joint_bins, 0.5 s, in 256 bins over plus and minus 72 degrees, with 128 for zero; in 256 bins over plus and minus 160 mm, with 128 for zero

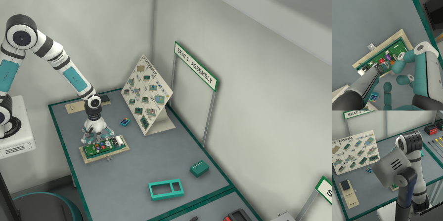R joints 7 21 132 -12 27 -87, 438 -72 82, -1 -9 -100, 0 100 -9, 20, tips 0 0 146, 26 -9 108, 16 22 108, -16 22 108, -26 -8 108. Torso joints 697. Base. Camera 182 -1125 1182, 40 66 -64, 88 -46 7

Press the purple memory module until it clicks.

109 136 128 71 138 199 34 128 128 128 128 128 128 128 128 128 128 128 128 128 128 128 128 128 128 128
